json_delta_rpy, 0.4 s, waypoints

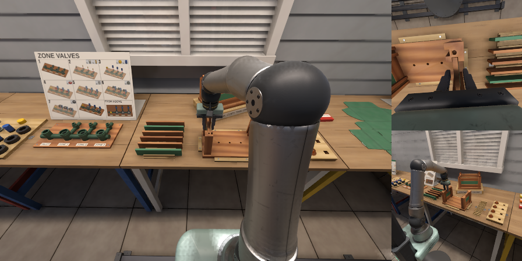R 520 95 966, 0 0 -100, 0 100 0, 30. Base. Camera 14 151 1446, 71 1 -71, 1 -100 0

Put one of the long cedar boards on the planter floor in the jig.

{"arm": {"position": {"x": -0.5, "y": 8.3, "z": 29.2}, "rotation": {"roll": 0.0, "pitch": -0.5, "yaw": 3.2}}}
